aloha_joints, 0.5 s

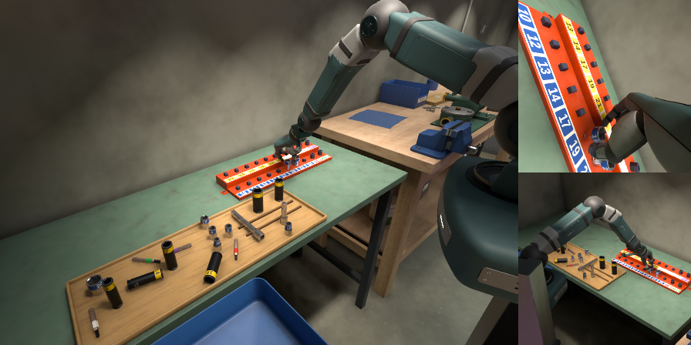R joints 31 61 85 -8 -31, 634 -349 53, -5 -34 -94, 99 -12 -1, 21, tips 15 21 124, 15 72 126, 7 43 73. Torso joints 758. Base. Camera 239 556 554, 44 -75 -49, -87 -49 -3
[0.541, 1.073, 1.484, -0.133, -0.542, 0.22, 0.015, 0.021, 0.124, 0.015, 0.072, 0.126, 0.007, 0.043, 0.073, 0.758, 0.000, 0.000, 0.000]

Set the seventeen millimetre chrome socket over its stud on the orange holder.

[0.500, 0.975, 1.536, -0.082, -0.509, 0.22, 0.015, 0.022, 0.124, 0.016, 0.072, 0.126, 0.007, 0.043, 0.073, 0.758, 0.000, 0.000, 0.000]
